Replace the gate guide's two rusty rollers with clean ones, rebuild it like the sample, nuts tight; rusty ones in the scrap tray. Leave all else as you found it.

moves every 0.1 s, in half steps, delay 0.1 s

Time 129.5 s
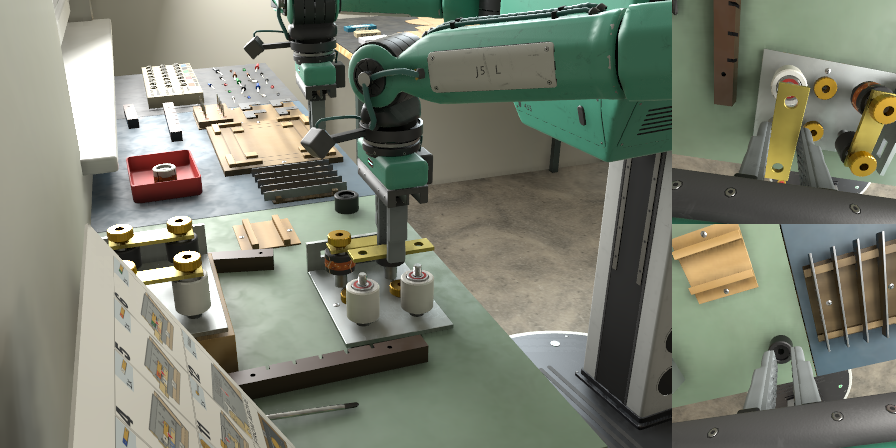C524 R489591541500600499482501598015e481542633 L514596450500600500473500596025e589524399

hold
hold
hold
hold
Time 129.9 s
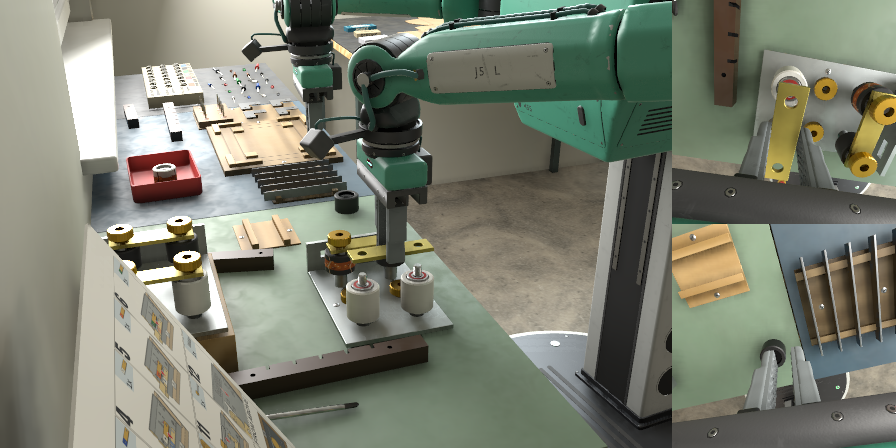C524 R489592542501600500482500598015e481542634 L513596449500600500473500596025e589524399

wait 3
L502508501
R502500501 L500520500
L499530502
R502498501 L501532502
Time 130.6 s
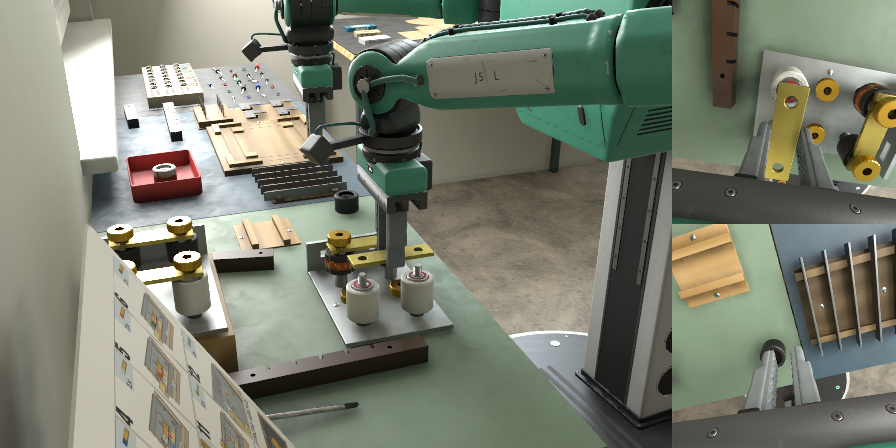C524 R489592542501600500482500598015e481542634 L513598449500600500473500596025e589526399

L502522501
L502510501
hold
hold
